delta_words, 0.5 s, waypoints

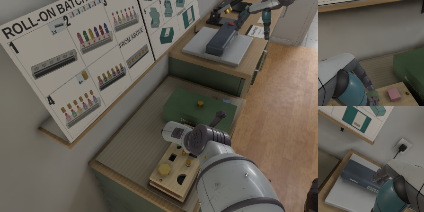R 427 500 989, -3 100 2, -78 -4 63, 119, tips 21 -14 152, 30 130 154, 6 130 155. L 63 669 496, 16 91 37, 89 3 -46, 4, tips 22 -40 153, 25 -73 155, 9 -56 78. Camera 783, -1 70 71, 100 2 0

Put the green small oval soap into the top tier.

R right 0 tipaway 0t500500500i500500500m500500500 L down 9 near 1 tipaway 0 close 4t502490497i501509497m500501501
